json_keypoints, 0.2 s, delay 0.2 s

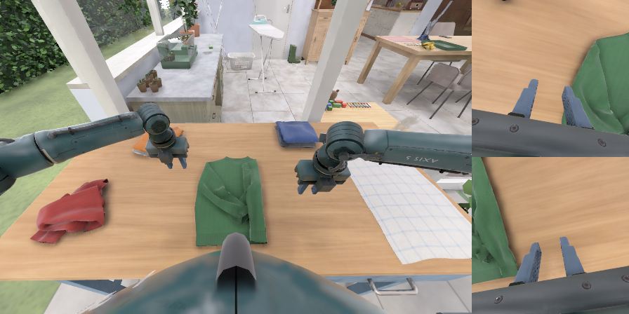R 403 -208 944, 15 1 -99, 1 -100 0, 30. L 519 203 925, 17 0 -99, 0 -100 1, 39. Base. Head 0 45. Camera 111 0 1366, 71 0 -70, 0 -100 0
{"right": {"points": [385.6, -209.1, 1062.5, 403.0, -183.1, 943.9, 403.6, -233.5, 943.7]}, "left": {"points": [498.0, 203.6, 1043.0, 518.7, 173.8, 925.0, 518.6, 232.3, 924.7]}, "base": [0.0, 0.0, 0.000], "head": [0.001, 0.779]}

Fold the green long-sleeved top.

{"right": {"points": [370.3, -147.5, 1056.8, 387.7, -121.6, 938.3, 388.3, -172.0, 938.1]}, "left": {"points": [508.1, 189.6, 1039.0, 528.9, 159.7, 921.0, 528.7, 218.3, 920.6]}, "base": [-0.1, 0.0, 0.000], "head": [0.001, 0.781]}
